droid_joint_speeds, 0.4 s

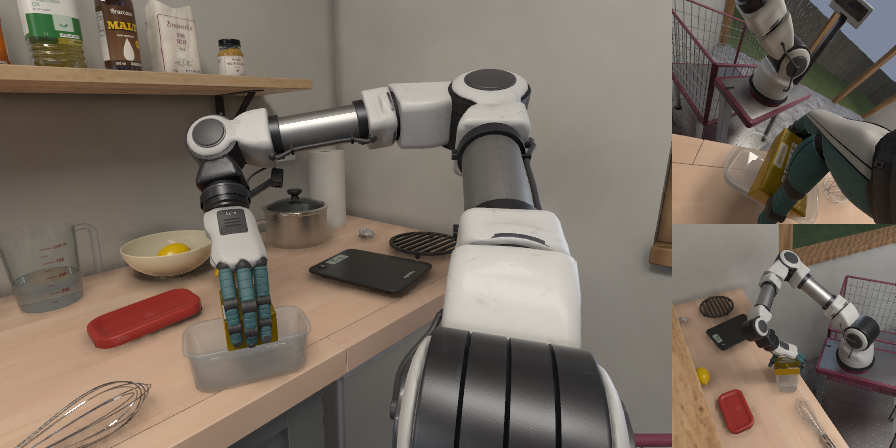R joints -69 -63 -84 118 -27 93 -107, 498 -355 998, 0 0 -100, -38 93 0, 96, tips 14 -20 120, 21 110 123, 4 106 125, -12 107 121. Camera 364 114 1239, 4 -97 -26, -100 -4 -3

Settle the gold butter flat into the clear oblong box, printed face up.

[0.00, 0.00, 0.00, 0.00, 0.00, 0.00, 0.00, 0.27, 0.001, 0.066, 0.011, -0.002, -0.031, 0.007, 0.000, -0.004, 0.000, 0.000, -0.006, 0.000]
